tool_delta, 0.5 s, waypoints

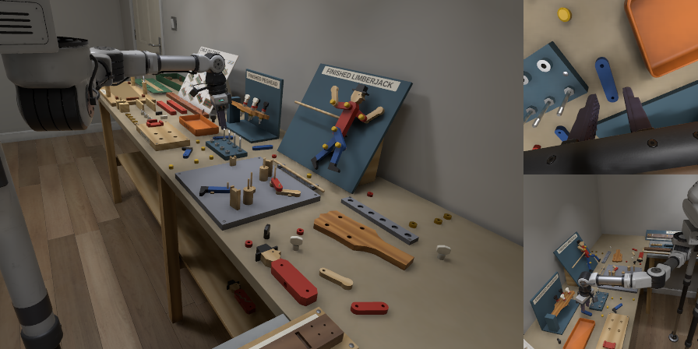R -127 382 1237, 14 99 5, -30 0 95, 33. Base. Camera 440, 2 43 90, 100 -5 0

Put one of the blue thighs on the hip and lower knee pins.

R507496541499500496500 B500500500
